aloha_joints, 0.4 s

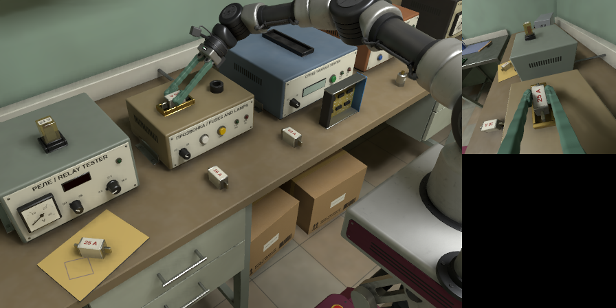R joints 22 85 60 49 -6 61 86, 740 181 167, 0 82 -57, 100 -1 -1, 27. Torso joints 339. Camera -92 639 776, 59 -46 -66, -62 -78 -1
[0.386, 1.487, 1.051, 0.856, -0.099, 1.073, 1.499, 0.28, 0.339]

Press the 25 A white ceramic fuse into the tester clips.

[0.385, 1.480, 1.048, 0.860, -0.099, 1.072, 1.506, 0.50, 0.339]
